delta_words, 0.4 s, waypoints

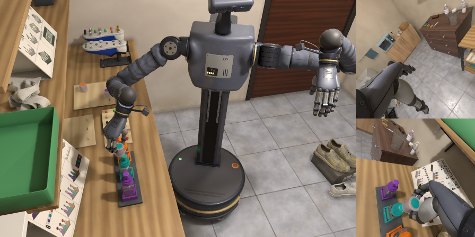R -239 968 876, -1 100 -2, -52 -3 -85, 34, tips 15 22 124, 24 70 125, 6 70 125, -10 42 57, -22 41 52. L 498 713 866, 0 100 0, 15 0 99, 96, tips 15 12 123, 21 -106 124, 4 -106 125, -13 -107 122, -28 -104 102. Base. Camera 1184, 1 68 74, 100 -1 0

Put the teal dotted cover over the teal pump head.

R right 9 down 4 away 2 tipaway 0 close 15t503520495i499490497m500490497r500501499l500501499 L right 0 B500500500
